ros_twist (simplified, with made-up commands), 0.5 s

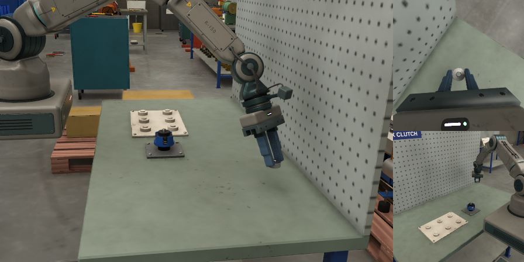R 679 -347 106, 26 -33 -91, -79 -62 -1, 30. Base. Camera 316 -1242 498, 18 93 -33, 98 -18 2

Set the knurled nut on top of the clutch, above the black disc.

twist: {linear: {x: -0.126, y: 0.190, z: 0.000}, angular: {x: 0.00, y: 0.01, z: 0.43}}
gripper: {position: 0.000}
cmd_vel: {linear: {x: 0.000, y: 0.000}, angular: {z: 0.000}}
